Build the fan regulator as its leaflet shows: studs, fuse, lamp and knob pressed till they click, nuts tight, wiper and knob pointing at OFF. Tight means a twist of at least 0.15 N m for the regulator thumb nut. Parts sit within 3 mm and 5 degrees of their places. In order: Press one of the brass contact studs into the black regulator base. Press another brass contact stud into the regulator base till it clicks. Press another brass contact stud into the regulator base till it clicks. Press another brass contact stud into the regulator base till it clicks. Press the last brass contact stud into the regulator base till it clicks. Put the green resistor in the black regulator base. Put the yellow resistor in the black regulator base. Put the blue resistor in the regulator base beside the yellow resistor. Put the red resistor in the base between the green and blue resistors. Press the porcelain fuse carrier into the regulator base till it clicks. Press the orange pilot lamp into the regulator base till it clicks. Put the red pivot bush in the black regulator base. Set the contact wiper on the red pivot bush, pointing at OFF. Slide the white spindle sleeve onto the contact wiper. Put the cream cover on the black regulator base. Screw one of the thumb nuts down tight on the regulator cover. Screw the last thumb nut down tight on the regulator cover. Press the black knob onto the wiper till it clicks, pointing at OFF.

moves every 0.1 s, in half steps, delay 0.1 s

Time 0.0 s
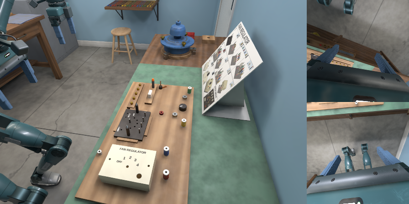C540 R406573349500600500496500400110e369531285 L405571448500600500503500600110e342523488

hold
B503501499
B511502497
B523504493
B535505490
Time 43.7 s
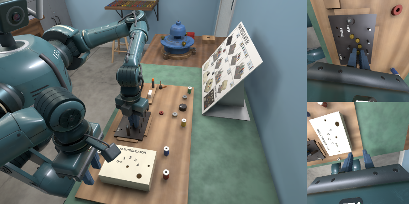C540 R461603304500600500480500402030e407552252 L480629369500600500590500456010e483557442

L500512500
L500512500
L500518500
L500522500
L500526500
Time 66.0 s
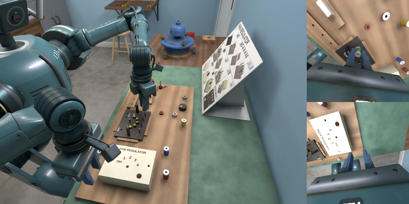C540 R461603304500600500480500402030e407552252 L489618383500600500551500414017e480557457

L501508497
L499512498
L500512500
L500516500
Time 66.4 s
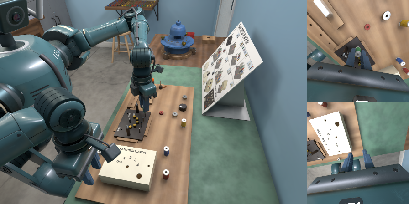C540 R461603304500600500480500402030e407552252 L489620382500600500551500414017e481557456

L500520500
L500522500
L500520500
L500514500
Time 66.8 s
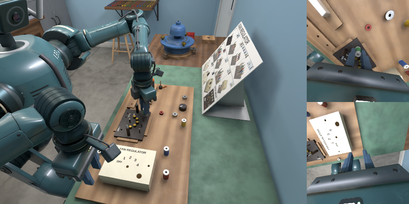C540 R461603304500600500480500402030e407552252 L490624382500600500551500414017e481559456

L500508500
L500504500
hold
hold
L500500500500500500509
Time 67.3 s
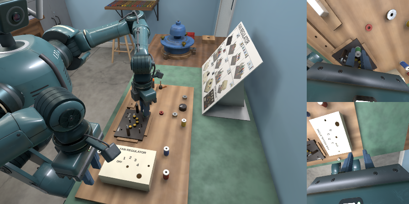C540 R461603304500600500480500402030e407552252 L489626382500600500551500414017e481560456

hold
hold
hold
L500494500
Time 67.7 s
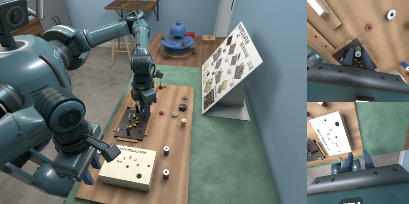C540 R461603304500600500480500402030e407552252 L489626382500600500551500414026e481560456

L500480500e496484501
L502460499500500500506
L504444499
L525446492
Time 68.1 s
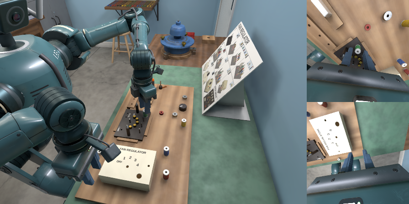C540 R461603304500600500480500402030e407552252 L490620382500600500551500414032e481558456

L559464481
L584486473e510500459
L592500472e512506452
L592510472e514514445
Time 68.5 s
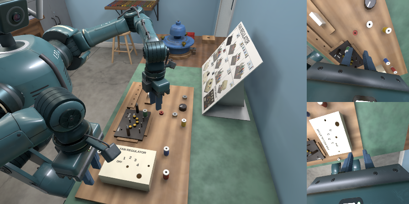C540 R461603304500600500480500402030e407552252 L503613378500600500551500414032e481556451

L591518470e514520439
L584524473
L573528478
L556530484
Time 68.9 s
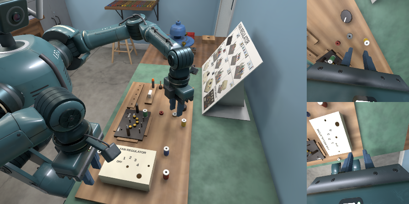C540 R461603304500600500480500402030e407552252 L521616372499600500551500414032e484559439

L534530489
L517522494
hold
L502502499
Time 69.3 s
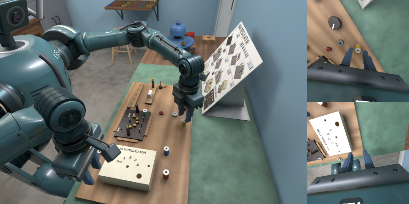C540 R461603304500600500480500402030e407552252 L528621370500600500551500414032e485564432

hold
hold
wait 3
L497514499
L497528497500498500500
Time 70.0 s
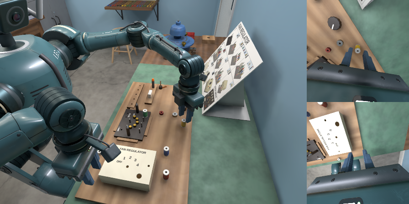C540 R461603304500600500480500402030e407552252 L528621370500600500551500414032e485564432

L497534499
L498528501
L500516500
L500506500
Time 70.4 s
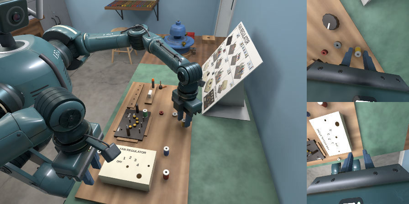C540 R461603304500600500480500402030e407552252 L527628370500600500552500414032e486567432

hold
L500500500500500500482
hold
hold
hold
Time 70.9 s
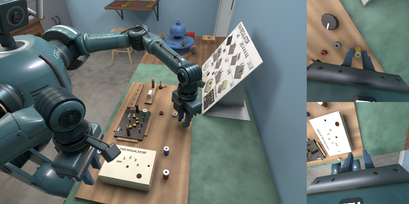C540 R461603304500600500480500402030e407552252 L527628370500600500552500414027e486568432

L500498500
L500486500
L498470501e498480501
L489454497e495466504
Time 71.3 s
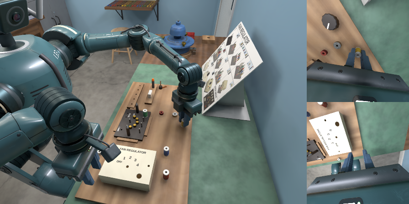C540 R461603304500600500480500402030e407552252 L527627370500600500552500414017e485567432

L475444494
L450444489
L425452485
L412468481
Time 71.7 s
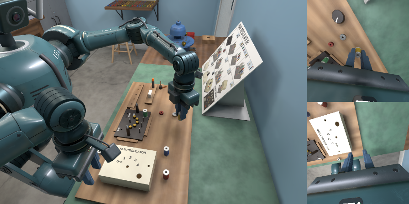C540 R461603304500600500480500402030e407552252 L523618369500600500552500415017e484560434

L407484480e494476513
L406498478e496484506
L406506478499500503500e497490499
L413514480e499494496
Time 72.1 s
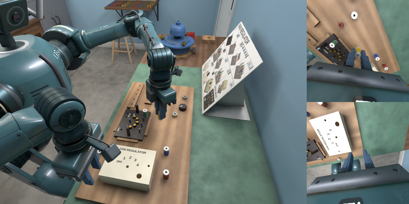C540 R461603304500600500480500402030e407552252 L502613364501600500552500415017e483555437

L428520486e499498492
L450522489
L470520493
L486512496
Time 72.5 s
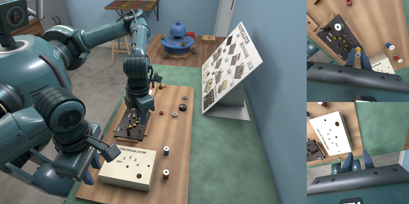C540 R461603304500600500480500402030e407552252 L487616361500600500552500415017e483555436

hold
hold
hold
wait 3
L501508502
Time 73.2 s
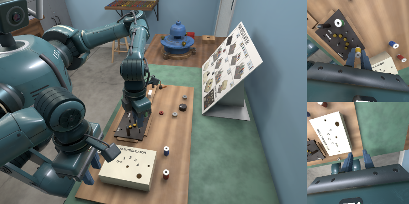C540 R461603304500600500480500402030e407552252 L485618360500600500552500415017e483555435

L501516502
L501518502
L500514500
L500514500
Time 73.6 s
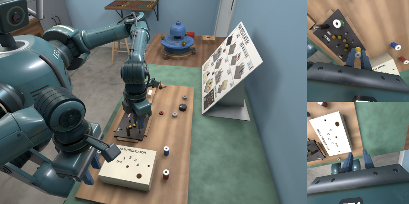C540 R461603304500600500480500402030e407552252 L485621360500600500552500415017e484557435

L500518500
L500522500
L500522500
L500514500
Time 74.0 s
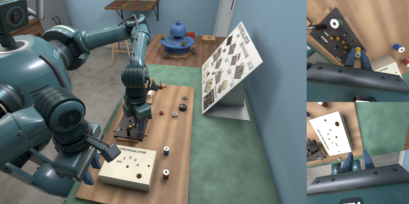C540 R461603304500600500480500402030e407552252 L485624360500600500552500415017e484559435

L500508500
hold
hold
hold
L500500500500500500510
